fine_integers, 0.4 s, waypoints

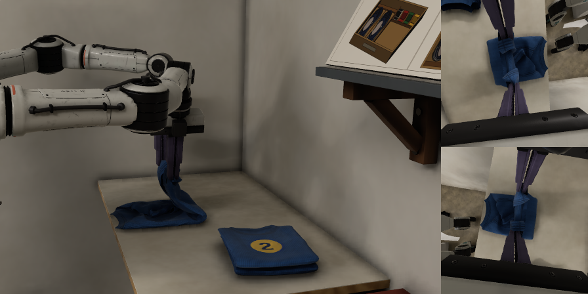R 561 51 136, 6 25 -97, 98 -21 1, 3. L 590 181 136, 0 0 -100, -98 21 0, 4. Base. Camera -7 -1137 489, 50 84 -21, 86 -51 2
56079,5060,13603,-23079,-18614,-3145,340,59030,18121,13581,-19784,24400,-37,409,0,0,0

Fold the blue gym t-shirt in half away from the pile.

57623,5110,13596,-23109,-18651,-3116,135,60604,18094,13558,-19796,24371,84,139,-1598,0,0
